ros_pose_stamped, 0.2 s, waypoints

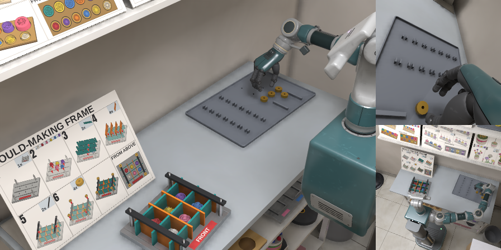R 556 -425 74, 0 0 -100, 41 91 0, 38, tips 15 20 124, 23 73 125, 6 74 125, -10 40 66, -22 39 60. Base. Camera -220 868 1034, 53 -59 -61, -75 -66 -1
pose: {position: {x: 0.5563, y: -0.4255, z: 0.0741}, orientation: {x: -0.210, y: -0.978, z: 0.001, w: 0.002}}
gripper: {position: 0.0379}
thumb: {thumb_x: 0.0149, thumb_y: 0.0202, thumb_z: 0.1245}
index: {index_x: 0.0233, index_y: 0.0728, index_z: 0.1254}
middle: {middle_x: 0.0062, middle_y: 0.0735, middle_z: 0.1251}
ring: {ring_x: -0.0098, ring_y: 0.0402, ring_z: 0.0661}
little: {little_x: -0.0215, little_y: 0.0390, little_z: 0.0599}
base: {forward: 0.0000, left: 0.0000, turn_left: 0.000}

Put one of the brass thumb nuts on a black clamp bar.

pose: {position: {x: 0.5562, y: -0.4267, z: 0.0591}, orientation: {x: -0.209, y: -0.978, z: 0.004, w: 0.000}}
gripper: {position: 0.0375}
thumb: {thumb_x: 0.0151, thumb_y: 0.0202, thumb_z: 0.1240}
middle: {middle_x: 0.0061, middle_y: 0.0738, middle_z: 0.1250}
ring: {ring_x: -0.0098, ring_y: 0.0400, ring_z: 0.0666}
little: {little_x: -0.0214, little_y: 0.0391, little_z: 0.0599}
base: {forward: -0.0002, left: -0.0002, turn_left: 0.000}
